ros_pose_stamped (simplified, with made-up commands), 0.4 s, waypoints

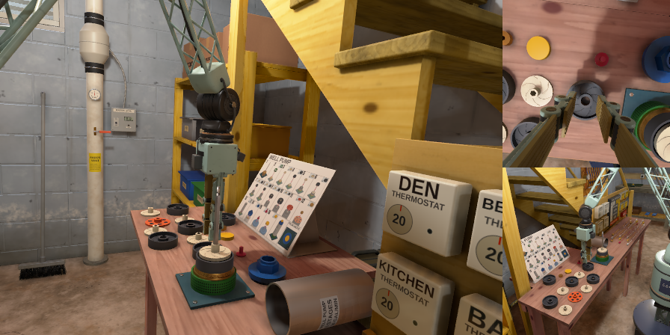R 336 -547 79, 0 0 -100, -100 0 0, 39. Camera -472 -287 386, 90 -41 -15, -40 -91 7
pose: {position: {x: 0.3364, y: -0.5468, z: 0.0789}, orientation: {x: 0.708, y: -0.707, z: -0.001, w: 0.000}}
gripper: {position: 0.0391}

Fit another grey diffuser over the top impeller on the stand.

pose: {position: {x: 0.3367, y: -0.5385, z: 0.0424}, orientation: {x: 0.708, y: -0.706, z: -0.002, w: 0.000}}
gripper: {position: 0.0201}
